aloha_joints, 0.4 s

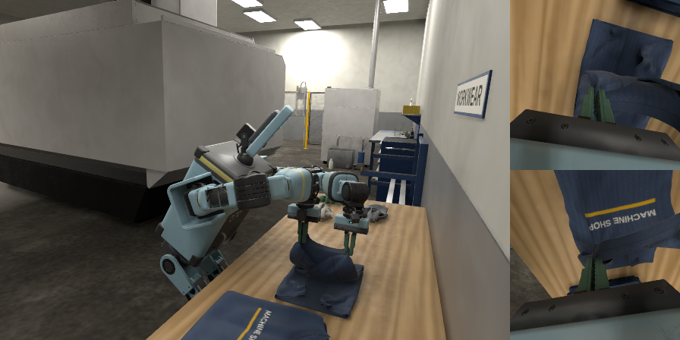R joints 143 32 -101 116 107 -89 -9, 427 -126 966, 0 -10 -99, 100 0 0, 3. L joints 127 -13 -89 41 100 -87 -37, 591 -115 949, 0 -15 -99, -100 1 0, 7. Torso joints 362. Base. Camera 719 -1208 1449, -40 89 -20, 91 41 2
[2.214, -0.229, -1.556, 0.710, 1.740, -1.526, -0.640, 0.06, 2.493, 0.552, -1.764, 2.016, 1.865, -1.552, -0.157, 0.03, 0.362, 0.000, 0.000, 0.000]

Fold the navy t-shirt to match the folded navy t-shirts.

[2.214, -0.224, -1.555, 0.718, 1.740, -1.525, -0.638, 0.07, 2.494, 0.548, -1.764, 2.014, 1.867, -1.553, -0.155, 0.00, 0.362, 0.000, -0.010, 0.000]
